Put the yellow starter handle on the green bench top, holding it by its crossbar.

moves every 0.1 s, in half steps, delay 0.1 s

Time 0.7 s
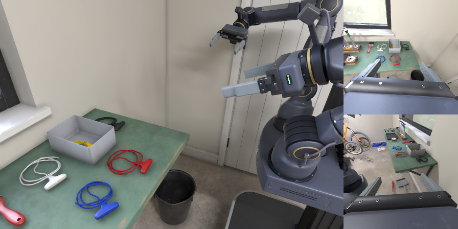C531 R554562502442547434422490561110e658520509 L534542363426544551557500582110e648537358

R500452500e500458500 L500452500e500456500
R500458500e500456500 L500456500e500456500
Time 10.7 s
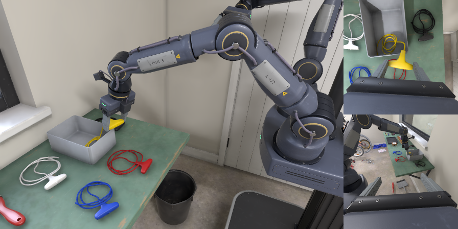C531 R554546502442547434422490561110e658503509 L456609418476596515556501583068e544522393

L608502539499490497500
L606506538497490496500e563452531
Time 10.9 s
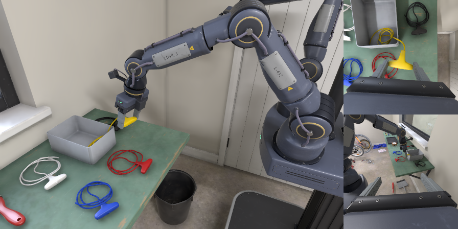C531 R554546502442547434422490561110e658503509 L467609422476596514552501585068e551516394

L599520535497490496500e558464550
L586538533499492497500e546478560
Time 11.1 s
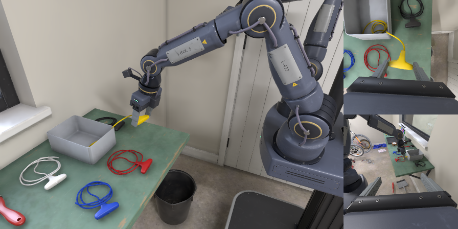C531 R554546502442547434422490561110e658503509 L478610426476596512549501587068e557512399

L565556523499494497500e522496560
L542564514498494499500e502508556
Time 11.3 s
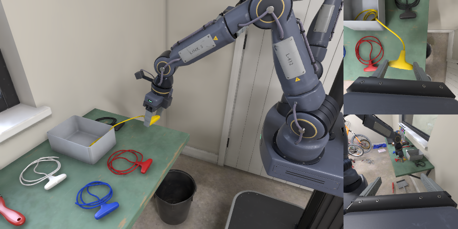C531 R554546502442547434422490562110e658503509 L486615429477597511547501588068e560511405

L522562506e486518547
L510556503e480522537
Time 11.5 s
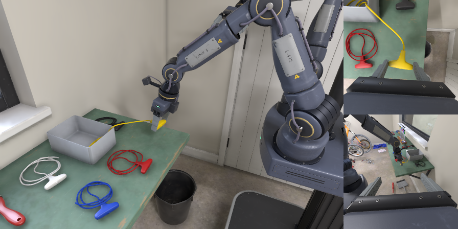C531 R554546502442547434422490561110e658503509 L490622430477597510545502589068e559512410

L504542497e481520524
L502528496e486514515
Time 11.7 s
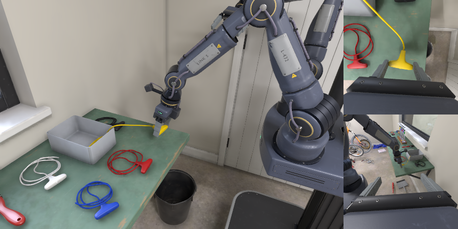C531 R554546502442547434422490562110e658503509 L490627430477597510545502589068e557514413

L503516499e491508509
Le496504505
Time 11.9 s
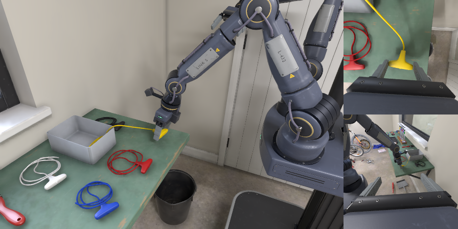C531 R554546502442547434422490562110e658503509 L490630430477597510545502589068e556515414

hold
hold
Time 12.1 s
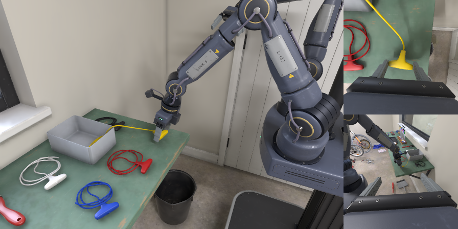C531 R554546502442547434422490562110e658503509 L490630430477597510545502589068e556515414

L500508500
L498520499e487512509
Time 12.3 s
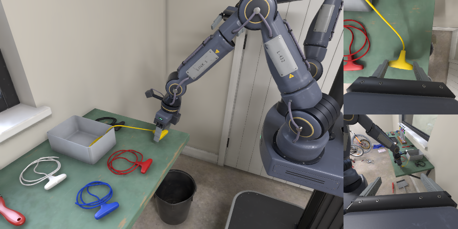C531 R554546502442547434422490562110e658503509 L490631430477597510545502589068e556516414

L499524497502502501500e485516513
L499520497
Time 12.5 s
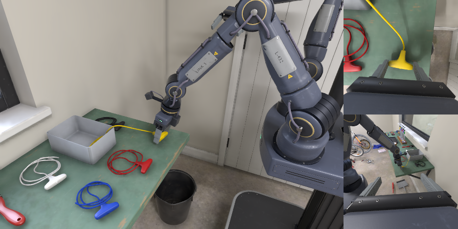C531 R554546502442547434422490562110e658503509 L490634430477597510546502589068e554517416

L501514498
L501510498500500500518
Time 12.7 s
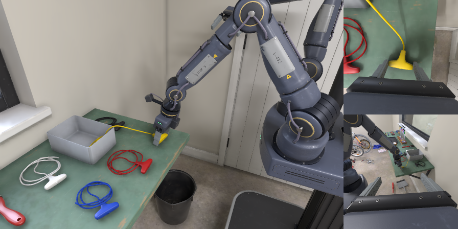C531 R554546502442547434422490562110e658503509 L490635430477597511546501589068e553518416

hold
hold
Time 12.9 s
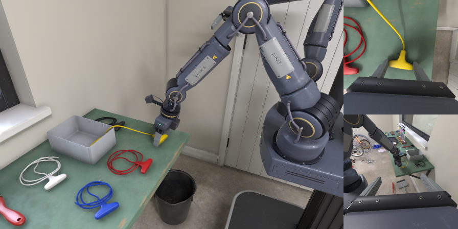C531 R554546502442547434422490562110e658503509 L490636430477597511546501589077e553519416

hold
L502496501
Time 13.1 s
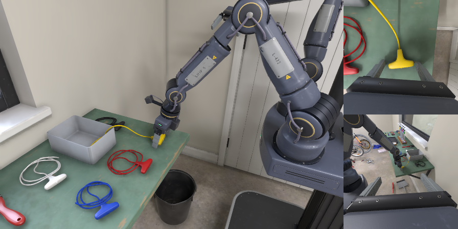C531 R554546502442547434422490562110e658503509 L490636430477597511546501589086e553519416

L502484501
L501466498
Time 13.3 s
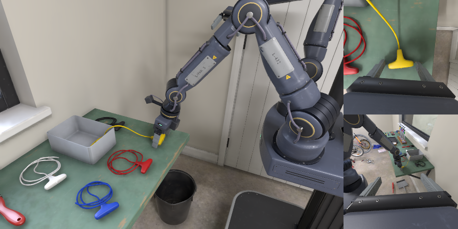C531 R554546502442547434422490562110e658503509 L490635430477597511546501589086e553518416

L504450497502500505500
L505438498504500511508
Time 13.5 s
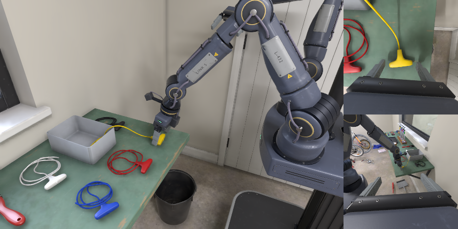C531 R554546502442547434422490562110e658503509 L490630430475596511546502589086e557515415

L511434496505498518500
L517434493506498525513
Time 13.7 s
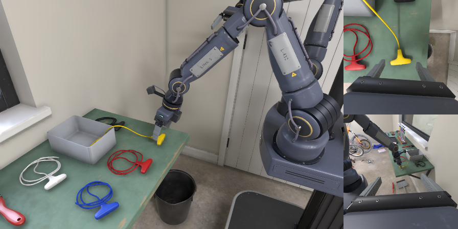C531 R554546502442547434422490561110e658503509 L491623430469594513545503589086e562511413

L522442491506500525500e563462475
L522450491507500523506e559470480
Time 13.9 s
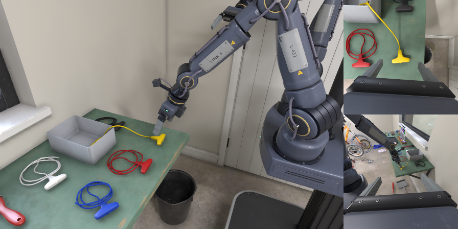C531 R554546502442547434422490561110e658503509 L493617429461591515545505589099e569507409

L522456491506498521500
L522462491506498516505
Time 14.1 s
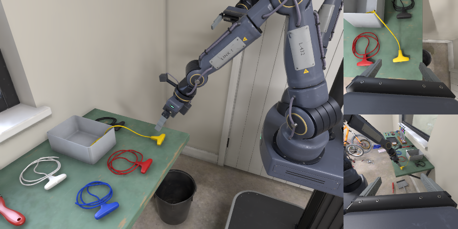C531 R554546502442547434422490561110e658503509 L495612428454587517544506590105e575504407

L519468494503500512500
L516474494502500510500
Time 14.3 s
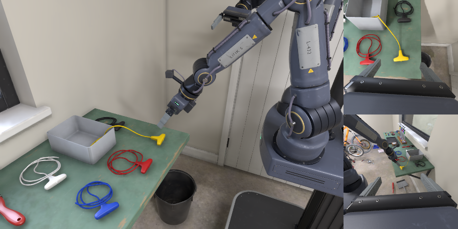C531 R554546502442547434422490561110e658503509 L497609427450585518544507590110e579502404

hold
L504494497
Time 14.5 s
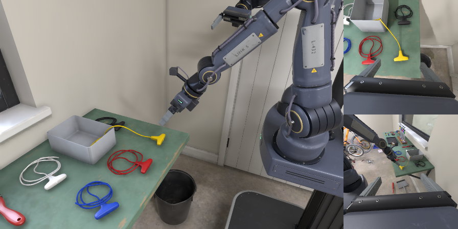C531 R554546502442547434422490561110e658503509 L498607427448583518543508590110e581502403

hold
hold
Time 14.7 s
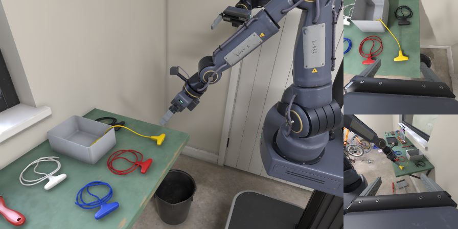C531 R554546502442547434422490562110e658503509 L498607427448583518543508590110e581502404

hold
hold
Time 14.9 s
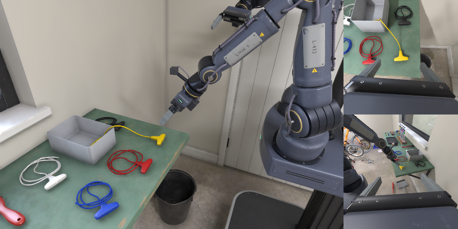C531 R554546502442547434422490562110e658503509 L498607427448583518543508590110e581502404

hold
hold
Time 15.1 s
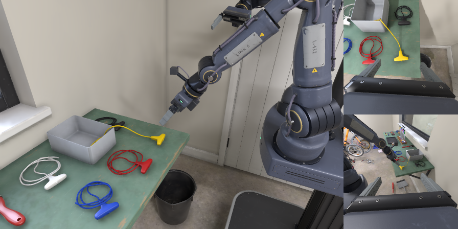C531 R554546502442547434422490562110e658503509 L498607427448584518543508590110e581502404

hold
hold
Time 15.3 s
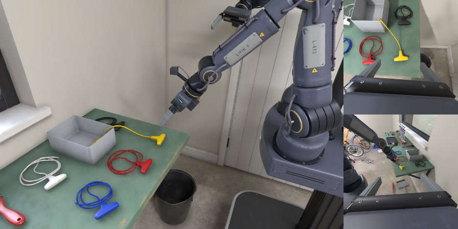C531 R554546502442547434422490562110e658503509 L498607427448584518543508590110e581502404

hold
hold
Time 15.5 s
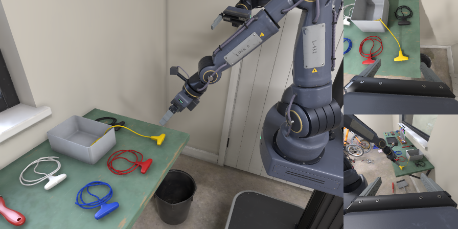C531 R554546502442547434422490562110e658503509 L498607427448584518543508590110e581502404

done
